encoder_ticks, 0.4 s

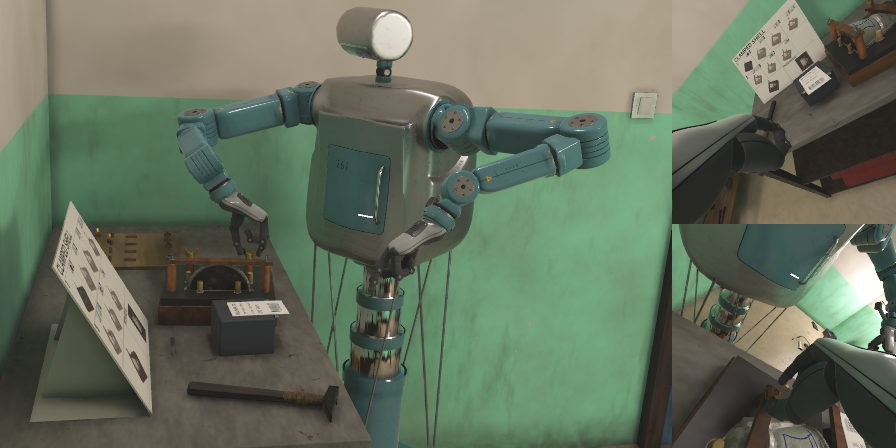R joints 81 30 -89 90 114 -73 -77, 401 -68 961, 0 0 -100, -64 77 0, 14, tips 15 27 124, 15 68 125, 6 44 74. L joints 33 97 -49 131 61 -37 33, 380 359 988, 0 0 -100, -95 30 0, 0, tips 33 -78 95, 29 -110 121, 5 -40 64. Torso joints 357. Base. Camera 1661 1331 1535, -72 -65 -26, -68 73 6
2969,2388,1039,3071,3344,1216,1175,14,15,27,124,15,68,125,6,44,74,2429,3156,1490,3538,2741,1630,2424,0,33,-78,95,29,-110,121,5,-40,64,357,0,0,2048

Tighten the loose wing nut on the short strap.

2968,2379,1038,3059,3344,1205,1165,9,15,30,124,15,63,125,5,44,74,2429,3155,1489,3538,2738,1630,2426,0,33,-78,95,29,-110,121,5,-40,64,358,0,0,2048
